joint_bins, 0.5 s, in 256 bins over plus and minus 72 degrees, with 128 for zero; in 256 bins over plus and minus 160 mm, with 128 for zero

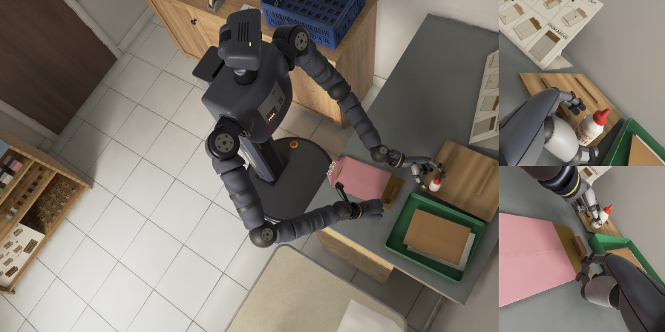R joints 58 35 -95 86 42 -23 29, 549 -74 802, 8 9 -99, 70 70 12, 0, tips 33 78 94, 29 110 122, 5 40 64, -10 37 58, -22 38 55. L joints 24 10 -41 67 -51 -45 162, 692 125 851, 83 -41 -38, -44 -90 1, 62, tips 15 -8 124, 24 -85 126, 7 -85 126, -10 -40 66, -21 -40 59. Torso joints 771. Base. Camera 717 -478 2454, -40 18 -90, 81 53 -25

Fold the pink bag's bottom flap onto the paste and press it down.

128 128 128 128 128 128 128 0 128 128 128 128 128 128 128 128 128 128 128 128 128 128 128 115 146 125 166 143 118 104 164 128 128 128 128 128 128 128 128 128 128 128 128 128 128 128 128 128 128 128
